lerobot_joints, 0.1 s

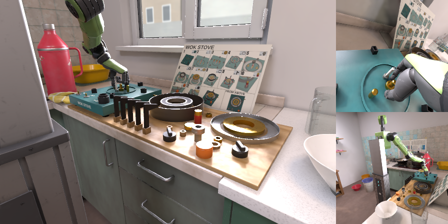R joints 15 32 47 -83 123, 345 -546 879, 5 -1 -100, -72 -69 -3, 17, tips 15 24 125, 15 69 126, 6 44 70, -10 41 65. Torso joints 935. Base. Camera -479 -45 1097, 66 -66 -35, -71 -70 -2
{"j1.pos": 14.5, "j2.pos": 31.7, "j3.pos": 47.3, "j4.pos": -83.1, "j5.pos": 123.4, "grip.pos": 18, "thumb_x.pos": 14.8, "thumb_y.pos": 24.4, "thumb_z.pos": 124.7, "index_x.pos": 15.1, "index_y.pos": 69.3, "index_z.pos": 125.6, "middle_x.pos": 6.4, "middle_y.pos": 44.1, "middle_z.pos": 70.0, "ring_x.pos": -9.7, "ring_y.pos": 40.9, "ring_z.pos": 64.7, "t1.pos": 934.8, "forward.pos": 0.0, "left.pos": 0.0, "turn_left.pos": 0.0}

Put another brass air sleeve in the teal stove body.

{"j1.pos": 13.9, "j2.pos": 31.8, "j3.pos": 48.5, "j4.pos": -83.2, "j5.pos": 122.8, "grip.pos": 18, "thumb_x.pos": 14.9, "thumb_y.pos": 24.2, "thumb_z.pos": 124.8, "index_x.pos": 15.0, "index_y.pos": 68.5, "index_z.pos": 125.6, "middle_x.pos": 6.4, "middle_y.pos": 44.0, "middle_z.pos": 71.2, "ring_x.pos": -9.7, "ring_y.pos": 40.3, "ring_z.pos": 65.9, "t1.pos": 934.8, "forward.pos": 0.0, "left.pos": 0.0, "turn_left.pos": 0.0}
